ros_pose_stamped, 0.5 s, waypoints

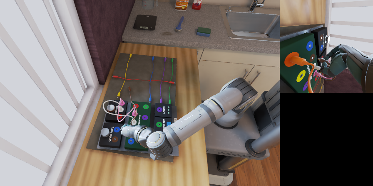R 532 200 985, 6 -72 -69, 100 8 -1, 1, tips 14 28 91, 15 46 93, 5 37 53. Base. Camera 448 507 1623, 9 -61 -79, -99 -14 -1
pose: {position: {x: 0.5321, y: 0.2000, z: 0.9854}, orientation: {x: 0.622, y: 0.678, z: -0.267, w: 0.286}}
gripper: {position: 0.0015}
thumb: {thumb_x: 0.0141, thumb_y: 0.0277, thumb_z: 0.0909}
index: {index_x: 0.0154, index_y: 0.0462, index_z: 0.0928}
middle: {middle_x: 0.0052, middle_y: 0.0373, middle_z: 0.0529}
base: {forward: 0.0000, left: 0.0000, turn_left: 0.000}

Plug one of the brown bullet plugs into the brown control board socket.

pose: {position: {x: 0.5297, y: 0.1976, z: 0.9837}, orientation: {x: 0.607, y: 0.639, z: -0.325, w: 0.344}}
gripper: {position: 0.0010}
thumb: {thumb_x: 0.0141, thumb_y: 0.0407, thumb_z: 0.0839}
index: {index_x: 0.0184, index_y: 0.0333, index_z: 0.0838}
base: {forward: 0.0003, left: 0.0000, turn_left: 0.000}
